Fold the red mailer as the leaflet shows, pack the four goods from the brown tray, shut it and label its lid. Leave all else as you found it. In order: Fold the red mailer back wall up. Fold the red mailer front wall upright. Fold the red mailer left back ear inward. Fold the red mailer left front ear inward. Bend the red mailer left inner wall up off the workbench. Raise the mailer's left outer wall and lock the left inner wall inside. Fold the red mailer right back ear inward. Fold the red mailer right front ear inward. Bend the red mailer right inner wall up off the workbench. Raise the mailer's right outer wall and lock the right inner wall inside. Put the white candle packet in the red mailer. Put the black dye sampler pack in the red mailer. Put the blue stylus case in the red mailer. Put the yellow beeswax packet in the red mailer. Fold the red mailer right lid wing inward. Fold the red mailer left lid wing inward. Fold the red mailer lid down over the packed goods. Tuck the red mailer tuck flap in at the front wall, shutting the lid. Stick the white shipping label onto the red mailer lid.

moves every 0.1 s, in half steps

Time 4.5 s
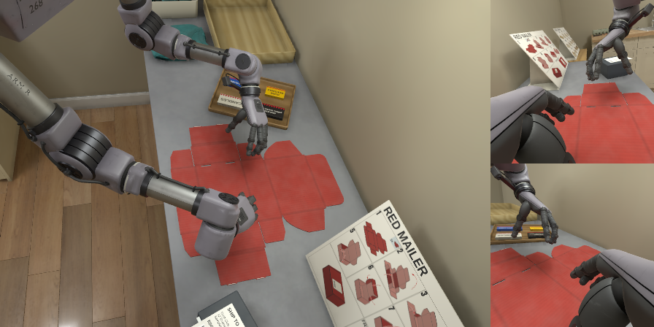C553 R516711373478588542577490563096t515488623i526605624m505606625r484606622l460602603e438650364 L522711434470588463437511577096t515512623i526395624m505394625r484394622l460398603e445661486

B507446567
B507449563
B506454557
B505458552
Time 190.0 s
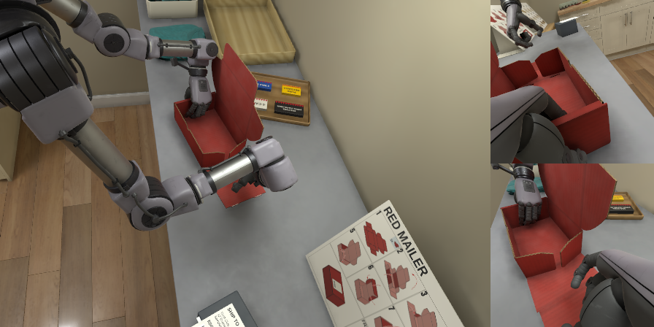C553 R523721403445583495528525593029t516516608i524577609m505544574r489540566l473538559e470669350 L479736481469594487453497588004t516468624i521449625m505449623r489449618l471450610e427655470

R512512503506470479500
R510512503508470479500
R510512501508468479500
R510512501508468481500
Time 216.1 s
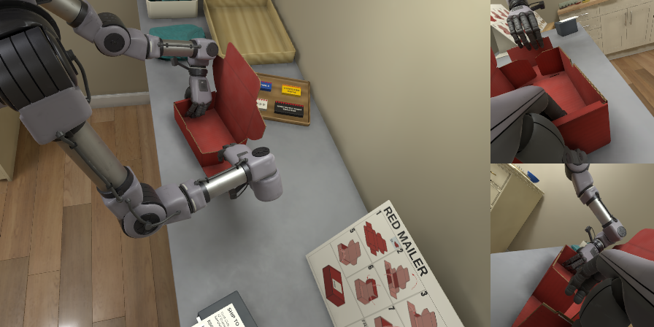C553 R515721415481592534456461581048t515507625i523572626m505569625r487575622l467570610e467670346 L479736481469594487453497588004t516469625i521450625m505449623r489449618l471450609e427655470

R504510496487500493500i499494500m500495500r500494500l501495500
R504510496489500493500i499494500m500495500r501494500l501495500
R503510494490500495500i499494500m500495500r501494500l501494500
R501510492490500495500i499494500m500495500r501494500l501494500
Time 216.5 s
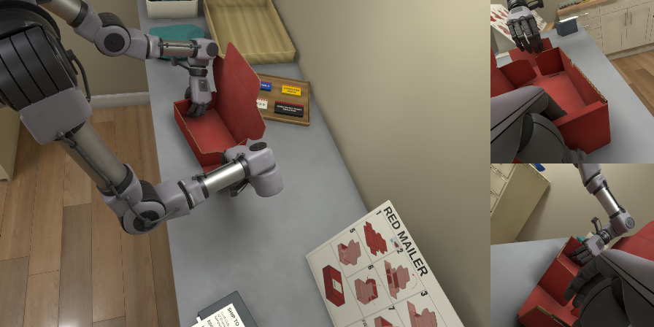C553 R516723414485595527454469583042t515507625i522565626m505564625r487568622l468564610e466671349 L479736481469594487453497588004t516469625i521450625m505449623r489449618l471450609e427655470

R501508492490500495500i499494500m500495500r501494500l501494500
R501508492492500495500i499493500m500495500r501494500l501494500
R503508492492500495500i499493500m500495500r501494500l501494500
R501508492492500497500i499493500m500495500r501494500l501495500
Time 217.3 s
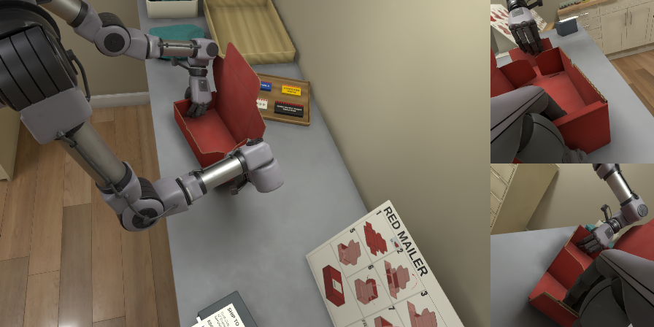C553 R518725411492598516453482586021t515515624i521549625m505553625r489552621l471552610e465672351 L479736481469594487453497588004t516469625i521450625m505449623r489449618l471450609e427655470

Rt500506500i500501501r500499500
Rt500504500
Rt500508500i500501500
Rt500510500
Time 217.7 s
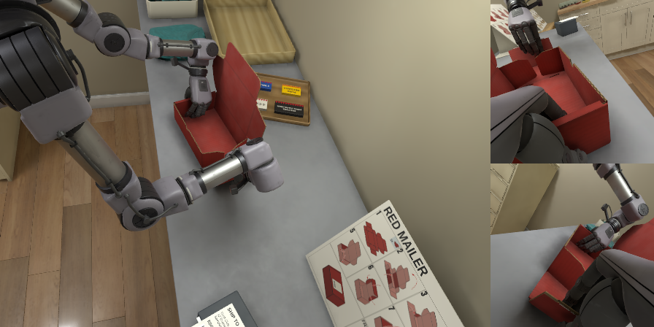C553 R518726411492598515453483586011t515524624i521550626m505551626r489551621l471552610e465672351 L479736481469594487453497588004t516469625i521450625m505449623r489449618l471450609e427655470

Rt500509500
Rt500508500
Rt500509498i500497499m500497499r500497500l501497500
Rt502517494i499491496m500495497r500496500l501496500
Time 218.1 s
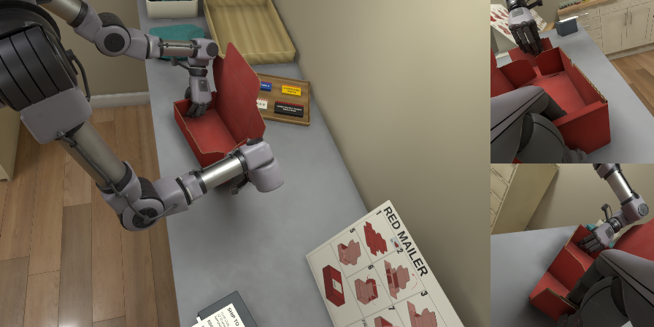C553 R518725411492598515453483586001t515532625i520547624m505550625r489550621l471552610e465672351 L479736481469594487453497588004t516469625i521450625m505449623r489449618l471450609e427655470

Rt503526490i499485493m500493496
Rt503525490i499484492m500494497
R496496500t503525490i499483492m500493497r500496498
R494488503496500498500
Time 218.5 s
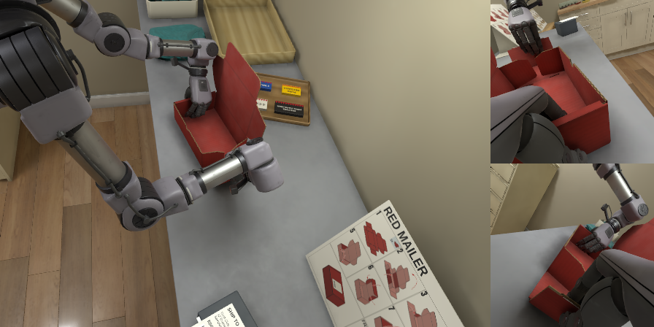C553 R518725411492598515453483586000t515534624i520546624m505547624r489548622l472548610e465672351 L479736481469594487453497588004t516469625i521450625m505449623r489449618l471450609e427655470

R492480505492500495500
R493478509492500495500t503526489
R491480511490500495500
R491480511490500495500
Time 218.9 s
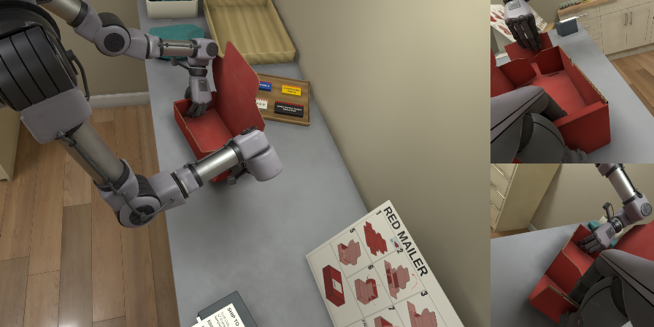C553 R517721413496600509452490587000t515534624i520546624m505547624r489547621l472548610e462673354 L479736481469594487453497588004t516469625i521450625m505449623r489449618l471450609e427655470

R489480513490500495500
R489480515488500495500
R489482515488500495500
R489482515490500495500
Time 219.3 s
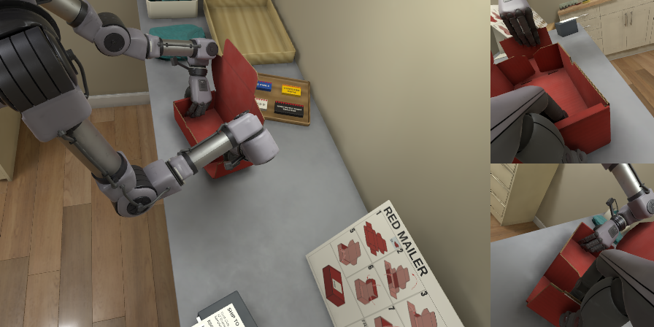C553 R516716416500600500452500588000t515534624i520546624m505547625r489547621l472548610e459674360 L479736481469594487453497588004t516469625i521450625m505449623r489449618l471450609e427655470

R487484515490500495500
R487484517490500495500
R488486519490500495500
R486486521492500495500t504526490l500498499
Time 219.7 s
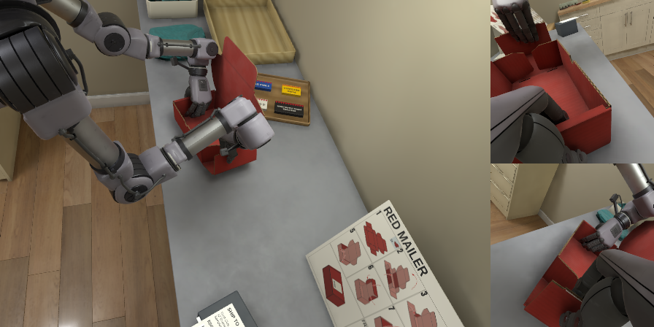C553 R514713419504600492452509587000t515534624i520546624m505547625r489547621l472549610e455674369 L479736481469594486453497588004t516469625i521450625m505449623r489449618l471451609e427655471

R486488521492500495500
R484490521490500495500
R486492519492500495500
hold
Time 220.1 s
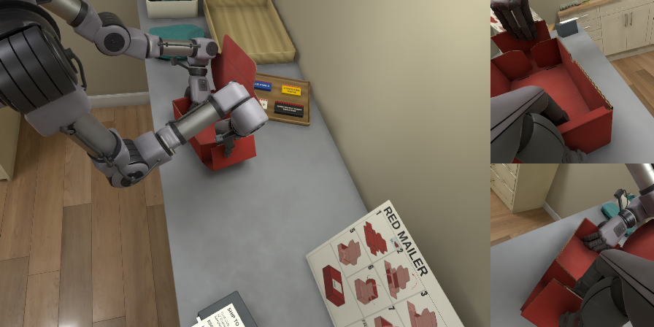C553 R512710422508598484453518586000t514533624i520545624m505546624r489547621l471549610e451673378 L479736481469594486453498588004t516469625i521451625m505449623r489449618l471451609e427655471

hold
hold
Rt505528489i499486493m500496498r500498499 L490518497t501482494i499506497m500501500r500496503
L494514497498500504500t500493498i500502499r500499501l500501500
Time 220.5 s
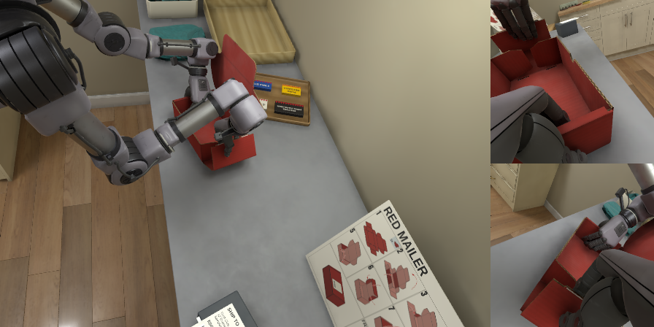C553 R512710423509598483453519586000t514533624i520545624m505546624r489547621l471549610e451673379 L479736481469594486453498588005t516470625i521451624m505450623r489449617l471451609e427654471

L498510498498500502500t500501500i500499500m500499500r500499500l500499500
L500504500500498500500
L500498500502498500500i500499500r500498501l500498500
L498490498504500498500t499500500i500499500m500498501r500498501
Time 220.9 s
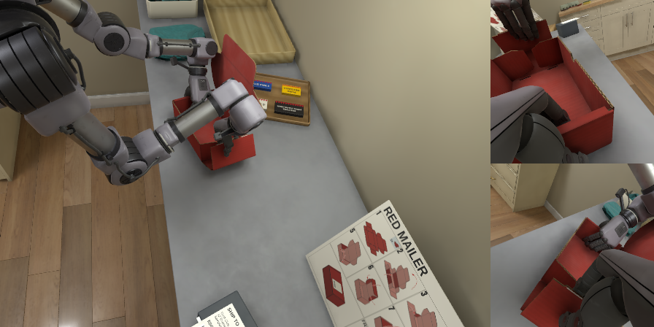C553 R511710423509598483453519586000t515533624i520546624m505546625r489547621l471549610e451673379 L479736482470594486453498588009t516473625i521449625m505449623r489448617l471450609e427655471

L500484498506500497500t500501499i500497500m500497500r500497500l499497500
L500480496510500497500t500503499i501492500m500491501r499492501l499493500
L502474498512500495500t500501499i501488501m500490502r499490503l498489500
L500474498512500495500t500498499m500492502r499492503l498492500
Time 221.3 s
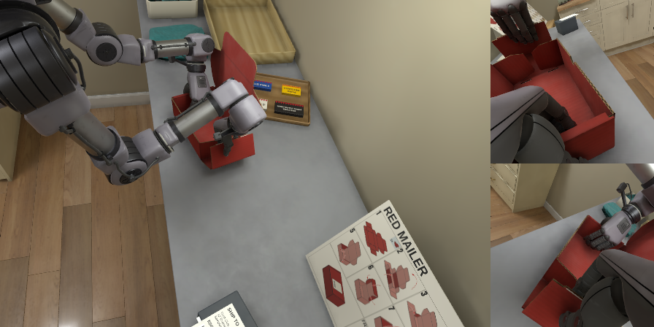C553 R511710423508598484453518586000t515534624i520546624m505547625r489547621l472549610e451673379 L479732482474596492453494588022t515478625i521442625m505441624r488441619l470443609e422660465

L500484498510500497500t500496499m500495501l499494500
Rt505526489i499484492m500494497 L500494498504500500500t500494499i500498500r500498501l499495500
L502498498t500493499
Lt500493499r500499501
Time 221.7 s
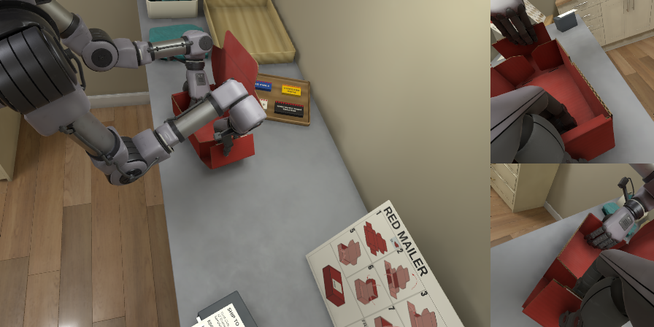C553 R511710423508598484453518586000t515534624i520546624m505546625r489547621l472549609e451673379 L479730482475597496452491587026t515477624i522436625m505436625r488436621l468435609e420662462

Lt500493499i500496500m500495500r500494500l499494500
Li501493501r499493501l498493500
Li501491501m500491502r499492502l498493500
Li501491501m500491502r499492502l498493500
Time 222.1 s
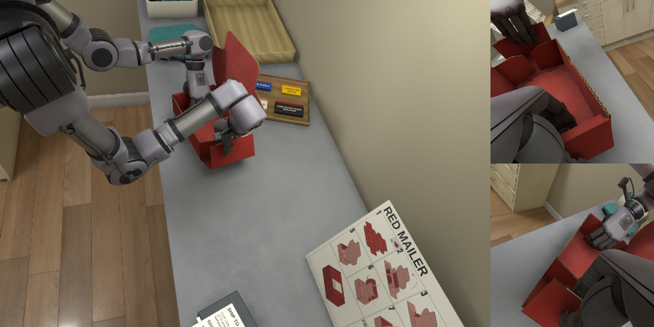C553 R511710423508598484453518586000t515533624i520546624m505546625r489547621l472549609e451673379 L479730482475597496452491587031t514476624i523430626m505430625r487430622l467428609e420662462

Li501491501m500491502r499491501l498493500
Li501491501m500491502r499491501l498493499
Li501491500m500491501r499491501l498493499
Li501491500m500491501r499491500l498493499
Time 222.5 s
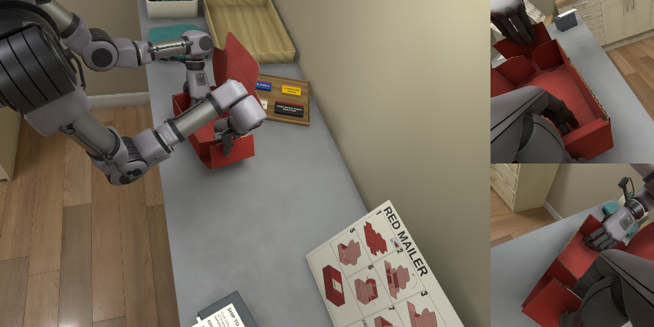C553 R511710423508598484453518586000t515533624i520546624m505546625r489547621l472549609e451673379 L479730482475597496452491587041t514476624i523420627m505421628r486421624l465420609e420662462

Li501491500m500491501r499491500l499493499
Li501491499m500491500r499491500l499494499
hold
hold
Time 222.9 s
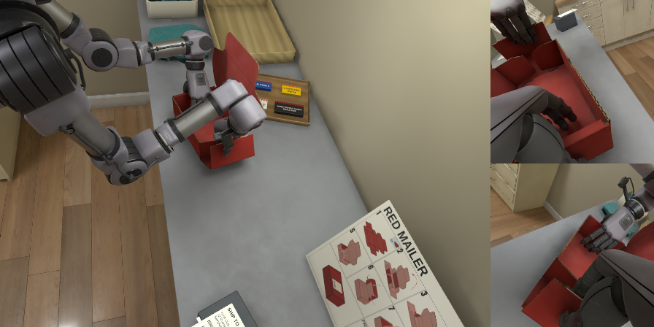C553 R511710423508598484453518586000t515533624i520546624m505546625r489547621l472549609e451673379 L479730482475597496452491587051t514476624i525408627m505411628r485410624l463412608e420662462

hold
L502504498498500498500
L502506496496500496500
L502508496493500495500i501491498m500491499r499491499l499497499
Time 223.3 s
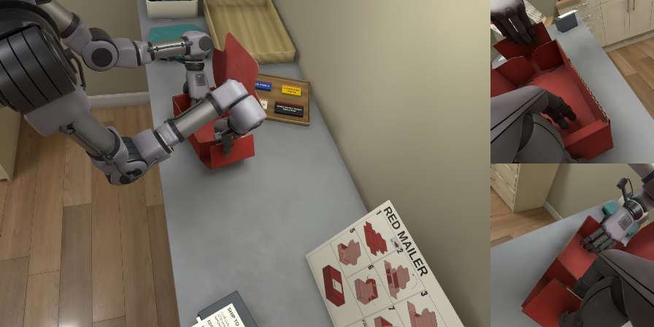C553 R511710423508598484453518586000t515533624i520546624m505546625r489547621l472549609e451673379 L479730482476597494452493588054t514476624i525406626m505408628r485408624l463411608e420662463

L504508496493500495500
L504508496493500495500i501491498m500491499r499491498
L504506496493500495500i501493498m500491499r499491498l500499500
Li501494498m500491498r499491498
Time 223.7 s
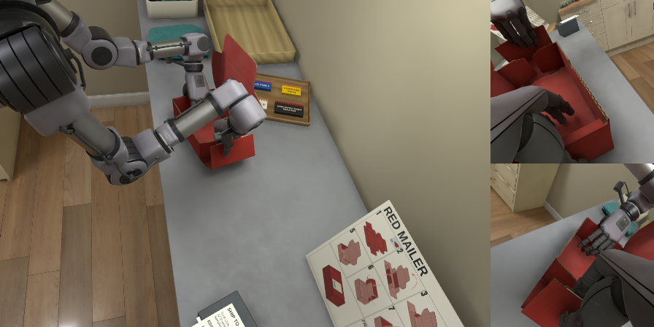C553 R511710423509598484453518586000t515533624i520546624m505546625r489547621l472549609e451673379 L479732481479597490452499588065t514477624i526395624m505397627r484397622l462408607e419662465

L502500498i501495498m500491498r499491497
Li500497499m500491498r499491497l500499500
Lm500491498r499492497
Lm500493498l500498500
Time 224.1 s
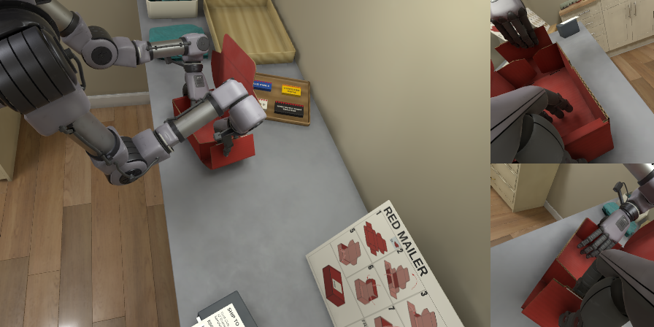C553 R511710423509598484453518586000t515533624i520546624m505546625r489547621l472549609e451673379 L479733481480597489452499588074t514476624i526390622m505385624r483385619l462407607e419662465

L504502498i500499500m500495499r500497499l500498499
L504506496502500500500m500497499l499497499
L503506494504500500500i500499500l499497499
L501508494504500500500i500498499l500499500
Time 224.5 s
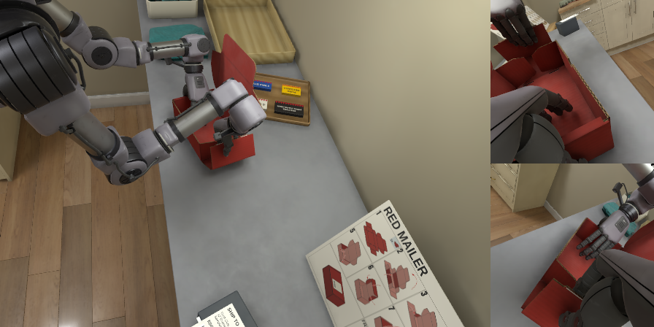C553 R511710423509598484453518586000t515533624i520546624m505546625r489547621l472549609e451673379 L479733481480597491452498588077t514477624i527389622m505380623r483382618l461403606e419662464

L502510496504500500500i500497499l499498499
L503512494504500500500l499496498
L503514492504500502500m500501501l499497498
L503516492506498501500i500498499m500502502
